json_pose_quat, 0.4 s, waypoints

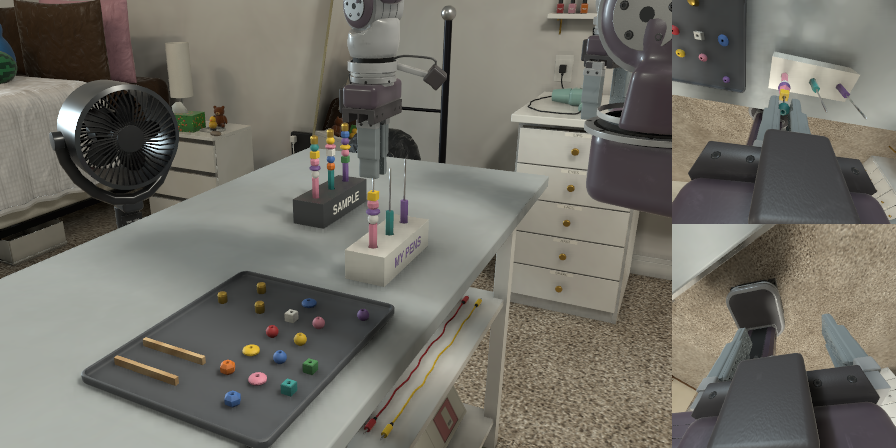R 313 -270 997, 0 0 -100, 0 -100 0, 94. L 451 166 955, -1 0 -100, 31 -95 0, 15. Base. Camera -163 826 1206, 68 -65 -35, -69 -72 -1
{"right": {"position": [0.313, -0.270, 0.997], "rotation": [0.001, -1.000, 0.000, 0.001], "gripper": 0.094}, "left": {"position": [0.451, 0.166, 0.955], "rotation": [0.000, -0.988, -0.156, 0.003], "gripper": 0.015}, "base": [0.000, 0.000, 0.000]}

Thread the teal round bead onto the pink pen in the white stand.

{"right": {"position": [0.314, -0.271, 0.997]}, "left": {"position": [0.450, 0.166, 0.945], "rotation": [0.000, -0.988, -0.156, 0.002], "gripper": 0.013}}
